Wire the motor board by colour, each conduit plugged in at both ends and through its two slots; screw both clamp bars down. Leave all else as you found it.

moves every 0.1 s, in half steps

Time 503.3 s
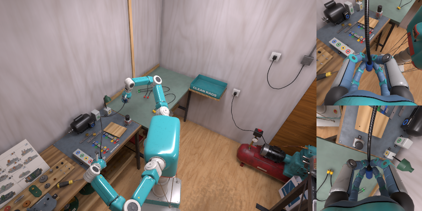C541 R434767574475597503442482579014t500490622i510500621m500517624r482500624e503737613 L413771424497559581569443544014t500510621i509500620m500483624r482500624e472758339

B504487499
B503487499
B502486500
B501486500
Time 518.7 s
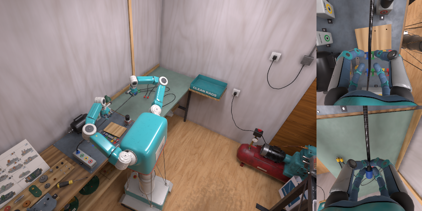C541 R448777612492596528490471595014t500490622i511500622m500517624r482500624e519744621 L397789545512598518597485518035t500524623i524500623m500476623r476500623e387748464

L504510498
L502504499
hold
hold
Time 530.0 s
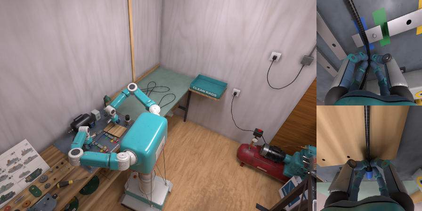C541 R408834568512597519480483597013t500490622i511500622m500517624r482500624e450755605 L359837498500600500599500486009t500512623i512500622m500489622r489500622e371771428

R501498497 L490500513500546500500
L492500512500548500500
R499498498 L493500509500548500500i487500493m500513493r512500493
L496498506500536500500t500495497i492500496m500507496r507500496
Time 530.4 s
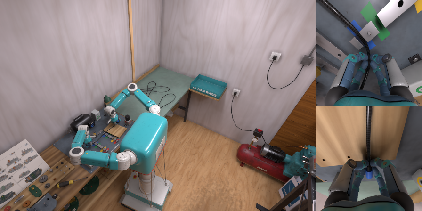C541 R408834568512597519480483597013t500490622i511500622m500517624r482500624e449755605 L357837501500600500586500448009t500512623i512500622m500489622r489500622e371772431

L499496503500520500500t500504499i503500499m500497499r497500499
R501498497 L500488500500508500500t500510500i510500500m500490501r489500501
L499478498t500511501i511500501m500488502r488500502
L506468500t500511501i512500502m500488502r488500502
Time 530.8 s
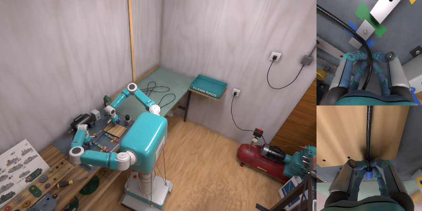C541 R408834568512597519480483597013t500490622i511500622m500517624r482500624e449755605 L356835501500600500580500440023t500519623i518500622m500483622r482500622e371772431

L516464502i505500501m500494501r495500501
R503498501 L528464505500504500500t500501500m500498500
R503498503 L538466512502510499500t500495500i496500500m500505500r505500500
R503498503 L545474529508524499500t500488500i488500500m500512500r513500500
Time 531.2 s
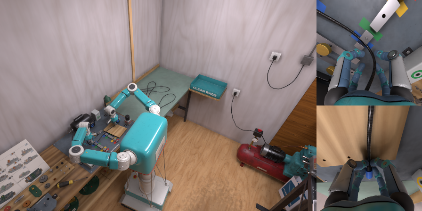C541 R408834568512597519480483597013t500490622i511500622m500517624r482500624e450755605 L361827503500600501578500438032t500523623i522500623m500478623r477500624e371768431

R503498503 L549484544514540496500t500488500m500512500
R503498503 L552492556517554493500t500494499i495500499m500505499r507500498
L550498562518562492500t500495498i492500497m500508497r508500496
L549510564520564496500t500497500i497500500m500503500r503500500
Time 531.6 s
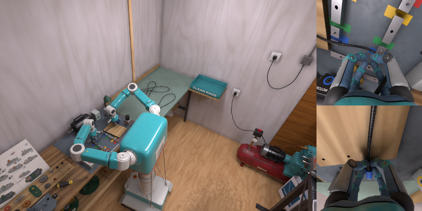C541 R408834569512597519480483597013t500490622i511500622m500517624r482500624e450755606 L372826515507599511549506413012t500513622i513500622m500488623r488500622e372770437

L542516558521560498500t500498500i496500499m500504499r504500499
L526512537513538499500t500496498i493500496m500507496r508500496
L512504512504514500500t500499501i500500501m500500501r501500501
Lt500498499i497500499m500503499r503500499
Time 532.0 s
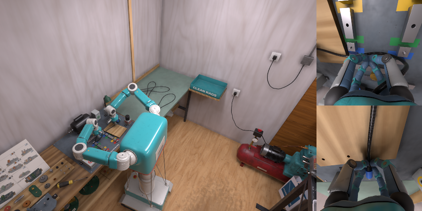C541 R408834569512597519480483597013t500490622i511500622m500517624r482500624e450755606 L378829523512598518522515404004t500509622i508500621m500492621r492500621e372775441

Lt500499500
L502498499500500500500t500501501i501500501m500499501r499500501
Lt500501501m500499501
L502496499t500506501i507500501m500493501r493500501
L499494498t500516500i514500500m500486500r485500500
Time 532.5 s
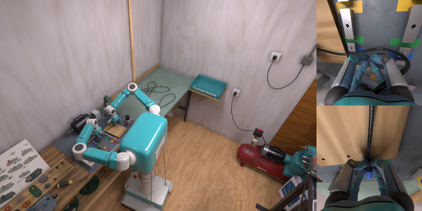C541 R408834569512597519480483597013t500490622i511500622m500517624r482500624e450755606 L378829523512598518522515404008t500511623i510500623m500490623r490500623e372775441

L498490496t500527499i522500500m500478500r478500500
L498488494t500525499i524500500m500477500r476500500
L500486494500498500500t500502500i503500500m500497500r497500500
L498480490500496500500t500498500i504500500m500496500r496500500
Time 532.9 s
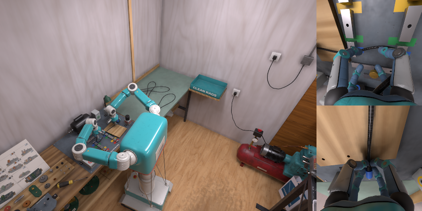C541 R408834569512597519480483597013t500490622i511500622m500517624r482500624e450755606 L378827522512598519523515404053t500536623i531500623m500469623r469500623e372774440

L496474486499494503500t500503500i508500500m500491500r492500500
L496466484499490503500t500515500i516500500m500484500r484500500
L495458483500486500500t500517500
L494454481500484500500t500508500
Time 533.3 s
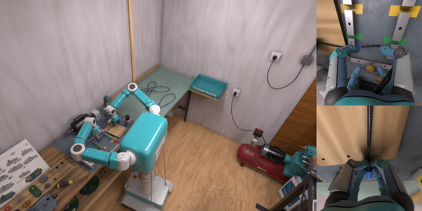C541 R408834569512597519480483597013t500490622i511500622m500517624r482500624e450755606 L376821520510598519528516405065t500540623i538500623m500462623r462500623e372770436

L494448481500482500500
L496444484500482500500
L496442486500482500500t500499500
L498438486498480501500t500499500e506456489
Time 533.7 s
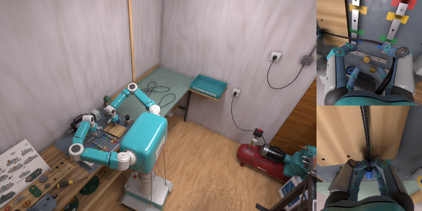C541 R408834569512597519480483597013t500490622i511500622m500517624r482500624e450755606 L375808516508597521543516411075t500545623i543500623m500457623r457500623e372763432

L498436486498480501500t500499500
L499436487498480501500
L499442487500482500500
L499462492500488500500t500503500
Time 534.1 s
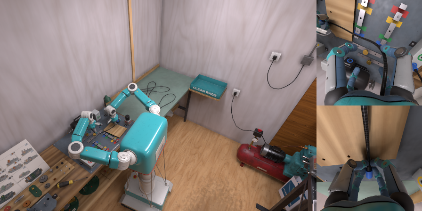C541 R408834569512597519480483597013t500490622i511500622m500517624r482500624e450755606 L374795513504598522556516419073t500543623i544500623m500457623r456500623e373755430

L501484497
Lt500501500
L500496500
hold
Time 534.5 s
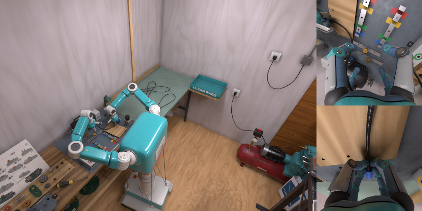C541 R408834569512597519480483597013t500490622i511500622m500517624r482500624e450755606 L374794513504598522558515420074t500544623i544500623m500456623r456500623e374754430

hold
R504466505 L503484501
R508434510 L503470503
R517422515 L505462502
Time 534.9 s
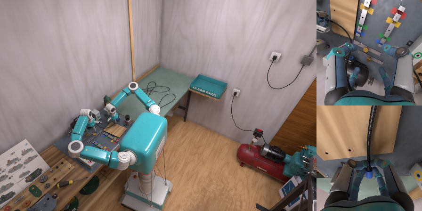C541 R408829570512597519480483597013t500490622i511500622m500517624r482500624e452751607 L374792513504598522558515420074t500544623i544500623m500456623r456500623e374753431

R527424523502500504500 L503462503
R541426537503502507500e565456527 L502464504
R554426551506502508500 L503464503
R563426558506502510500 L505462502
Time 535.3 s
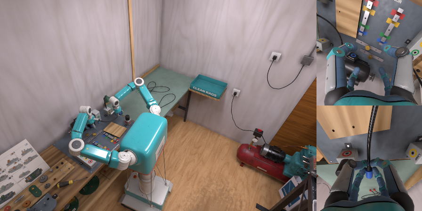C541 R417811578507597522482480596013t500490622i511500622m500517624r482500624e467742612 L374783514504598522558515420074t500544623i544500623m500456623r456500623e375749432

R567426561505502513500 L503462503
R567428561505504513500 L502464504
R567430561505504511500 L503464501
R563434558505502511500 L503464501
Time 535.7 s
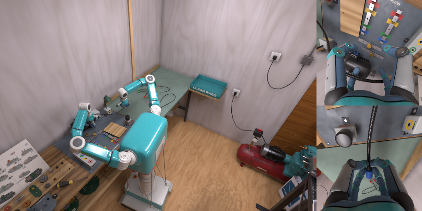C541 R431795592498597525487475596013t500490622i511500622m500517624r482500624e491739620 L375775515504598522557515420074t500544623i544500623m500456623r456500623e377746434

R560436555506502510500 L503464503
R552444552505502507500 L505466507500498500500
R544452547502502506500 L506468508499494498500t500496500i496500500m500504500r504500500
R535460542 L512474512498488496500t500488500i488500500m500512500r512500500
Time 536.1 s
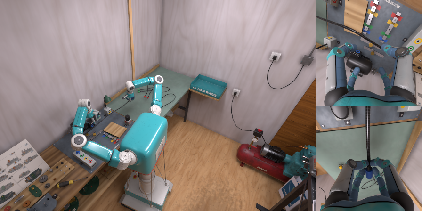C541 R441784602493596528489471595013t500490622i511500622m500517624r482500624e510742621 L375769516504598522558515420074t500544623i544500623m500456623r456500623e379742437

R529468538 L519478520500482494500t500488500
R526470537 L525484529498474490500t500488500i488500500m500512500r512500500
R522474532 L530490535497466488500t500488500i488500500m500512500r512500500
R515484520 L536494539499462487500t500497499i496500499m500505499r505500499
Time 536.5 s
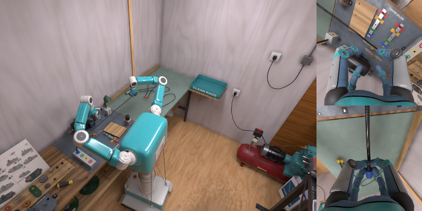C541 R448777611492596528490471595013t500490622i511500622m500517624r482500624e518744621 L380765522507598521574509433046t500529623i530500623m500470623r470500623e382740444

L539500540498458486500t500493498i490500497m500510497r510500497e515488531
L534510540498458486500t500499500i498500500m500501500r501500500e513492531
L530520540496458486500t500495499i495500499m500506499r505500499e510502528
L524530537496458484500t500500501i501500501m500500501r500500501e506510526
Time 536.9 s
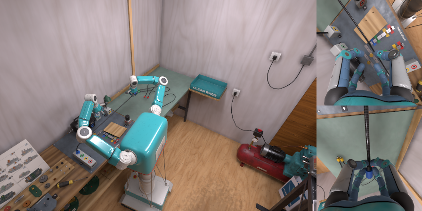C541 R449777612492596528490471595014t500490622i511500622m500517624r482500624e519744621 L388768531511597522592499460036t500525622i524500622m500476622r475500622e385738450

L522536536496458484500t500499500i498500500m500503500r503500500
L521540535496458484500t500495499i492500498m500508498r508500498
L521538535494458485500t500499500i499500500m500501500r501500500
L521536535494460485500t500495499i494500498m500506498r506500498
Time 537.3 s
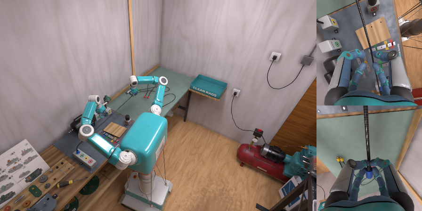C541 R449777612492596528490471595014t500490622i511500622m500517624r482500624e518744621 L392777539516596522599486492027t500521622i520500621m500481622r481500621e386741457

L519534531496464486500t500503501i504500502m500495502r496500502
L514520518499476492500
L507506506498490496500r495500502
hold
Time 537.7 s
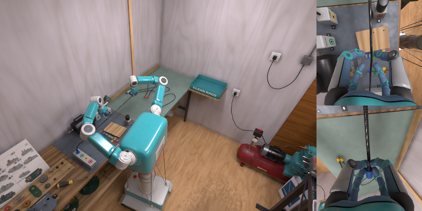C541 R448777612492596528490471595014t500490622i511500622m500517624r482500624e518744621 L395782543518596523597479510032t500523623i522500623m500478623r478500623e386744460

L503498501m500499500
hold
hold
L510510504496498506500
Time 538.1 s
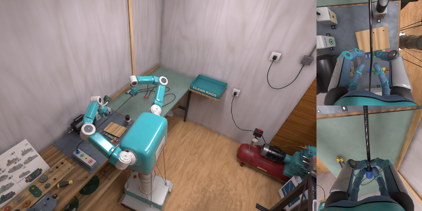C541 R449777612492596528490471595014t500490622i511500622m500517624r482500624e518744621 L395782544518596523597479511034t500524623i523500623m500476623r476500623e387744460

L518522507491494510500
L518524506492496508500
L510524502495498504500
L504522500
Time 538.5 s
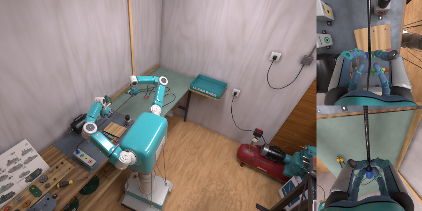C541 R449777612492596528490471595014t500490622i511500622m500517624r482500624e518744621 L397788545513598518598485514034t500524623i523500623m500476623r476500623e388744463

L504518500
L502510499
L502504499
hold
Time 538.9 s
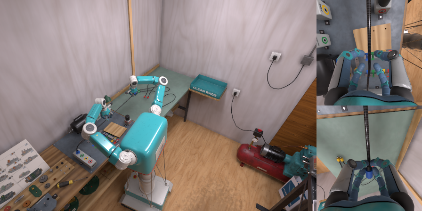C541 R449777612492596528490471595014t500490622i511500622m500517624r482500624e518744621 L397791545513598518598485514034t500524623i523500623m500476623r476500623e388745463

hold
hold
Lt500492500i492500500m500509500r509500500
L504498498t500489500i488500500m500512500r512500500
Lt500489500i489500500
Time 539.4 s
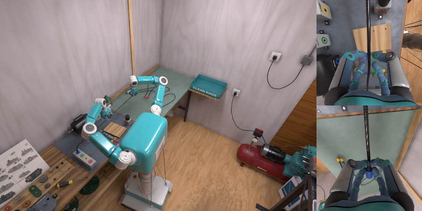C541 R449777612492596528490471595014t500490622i511500622m500517624r482500624e518744621 L398791545513598518598485514020t500516623i517500624m500483624r483500624e387745463

Lt500497498i493500497m500506497r507500497
Lt500498500i497500499m500503499r503500499
Lt500497499i494500498m500505498r505500498
Lt500493498i489500496m500511496r510500496
Lt500490495i484500492m500516492r516500492
Lt500490495
hold
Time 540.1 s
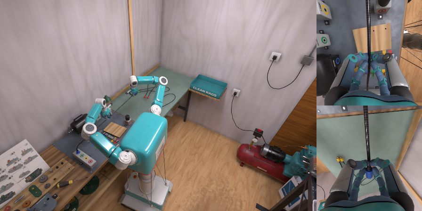C541 R449777612492596528490471595014t500490622i511500622m500517624r482500624e518744621 L398791545513598518598485514010t500512622i512500623m500489622r489500622e387746463

R499498498 L502498499500502500500
R494502492 L497504493498514501500
R484510483 L489514485496530500500
R474520474499500498500 L481528480492548497500
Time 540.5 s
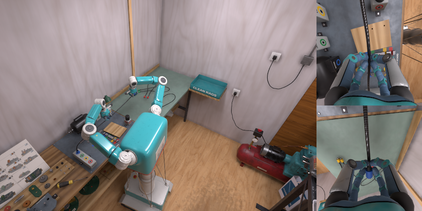C541 R447778610492596528490471595014t500490622i511500622m500517624r482500624e516743621 L396793543514598515599485503010t500512622i512500623m500489622r489500622e386747463

R467526468498498496500 L475542476485560495500
R461532464498498496500e451482497 L471552471481562495500
R456538462498498496500 L468558466476558495500
R452538457498498496500 L466562460478542499500
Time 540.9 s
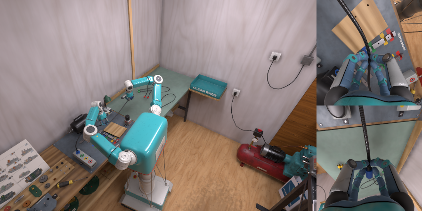C541 R439784604495596528488472595014t500490622i511500622m500517624r482500624e505740621 L391803537520598497592480467010t500512622i512500623m500489622r489500622e387757468

R451540456498500494500 L464566456481526501500
R449536452498500494500 L461562453484518503500
R449530450 L462556451484514503500
R450524449497498499500 L461548449483512501500
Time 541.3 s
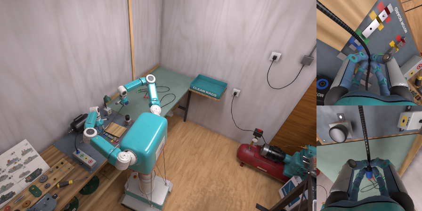C541 R428793594498596526487474596014t500490622i511500622m500517624r482500624e487738619 L382817527517596479584474453010t500512622i512500623m500489622r489500622e384764467

R455522450 L463536448485510500500
R460524452498500496500e433496476 L464522446492508501500
R466530456498500494500e440500475 L466510445
R470538460498498494500 L469502446e476490454
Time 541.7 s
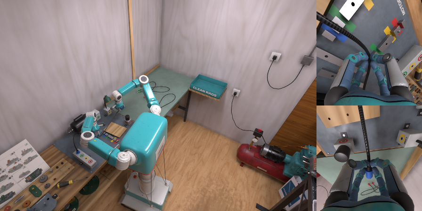C541 R418800583501597525485476596014t500490622i511500622m500517624r482500624e472738613 L374824516515594470581470450009t500512622i511500623m500489622r489500622e380766460

R476548464498498494500 L472498449i486500492
R480554467497498493500 L474496453504490505500
R481558469497498493500 L474502454512478508500
R482560473495498493500 L475510461518466512500
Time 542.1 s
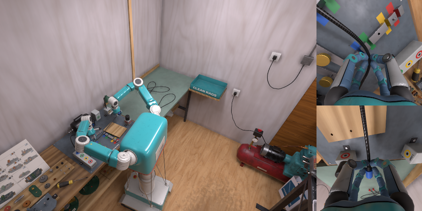C541 R412813574506597523482479596014t500490622i511500622m500517624r482500624e460743609 L367825504515596475586475455010t500512622i511500623m500489622r489500622e375764447

R485560476495498493500 L478516468522456517500
R489554483497498493500 L483518475524452520500
R492544486498498494500 L486518482522454521500
R495530487 L486514488516466517500
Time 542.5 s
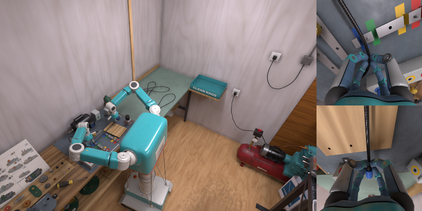C541 R409826570511597520480483596014t500490622i511500622m500517624r482500624e453751607 L362830499506600495599494485010t500512622i511500623m500489622r489500622e372764431

R496518491499500498500 L489510494509478511500
R498508496 L494504496505488507500
L498500496502494504500
R502498499 L499498498
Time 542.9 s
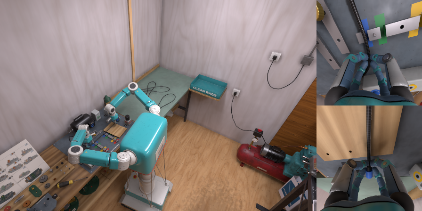C541 R408829569512597520480483596014t500490622i511500622m500517624r482500624e451753606 L360832498500600500600500496010t500512622i511500623m500489622r489500622e371764428

hold
hold
R502496499
hold
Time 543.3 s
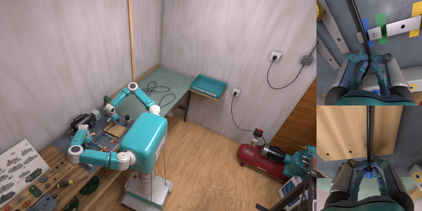C541 R408829569512597520480483596014t500490622i511500622m500517624r482500624e451753606 L360832498500600500600500496010t500512622i511500623m500489622r489500622e371764428

hold
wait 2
R502500499 L503500497
R502504499 L503504497
R504506498e497500497 L503506497
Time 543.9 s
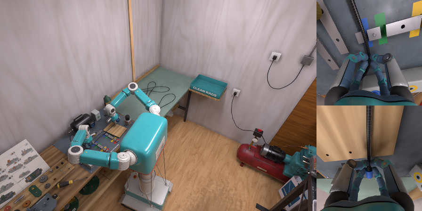C541 R408830568512597520480483596014t500490622i511500622m500517624r482500624e451753606 L360833498500600500600500496010t500512622i511500623m500489622r489500622e371764428

R504508498e497498497 L504508498
R502508499 L504510498
R502508499 L502510499
R502506499 L502508499
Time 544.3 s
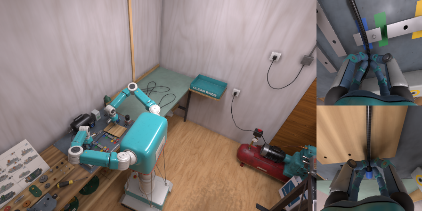C541 R408832568512597520480483596013t500490622i511500622m500517624r482500624e450753605 L360835497500600500600500496010t500512622i511500623m500489622r489500622e371765428

R502506499 L502506499
R502504499 L502504499
L500502500
hold
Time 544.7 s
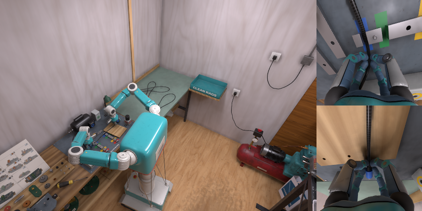C541 R408833568512597520480483596013t500490622i511500622m500517624r482500624e450754605 L360837498500600500600500496010t500512622i511500623m500489622r489500622e371766428

R502498499
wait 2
L495498504500518500500
L489498509500538500500
R499498498 L488498512499548498500
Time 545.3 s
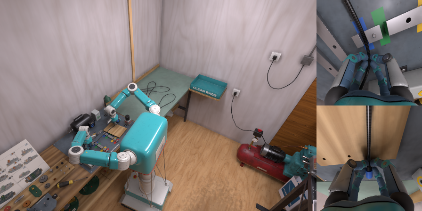C541 R408833568512597520480483596013t500490622i511500622m500517624r482500624e450754605 L359837499500600500598500482009t500512622i511500623m500489622r489500622e371767429

L489498511499552498500
R501498497 L492498512502554499500
R501498497 L494498511502552499500
L498498505500532500500
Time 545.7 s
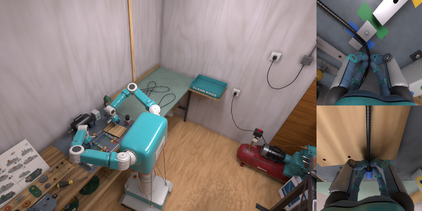C541 R408833568512597520480483596013t500490622i511500622m500517624r482500624e449754605 L357837501501600500584500445010t500512622i511500623m500489622r489500622e371769432

L500498500500512500500
L500498500500504500500
hold
hold
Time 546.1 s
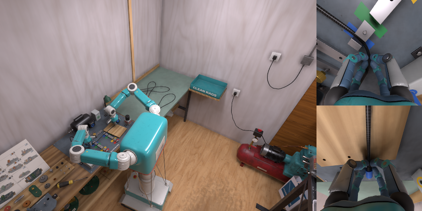C541 R408834568512597520480483596013t500490622i511500622m500517624r482500624e449754605 L356837502501600500580499440010t500512622i511500623m500489622r489500622e371769432

hold
hold
hold
hold
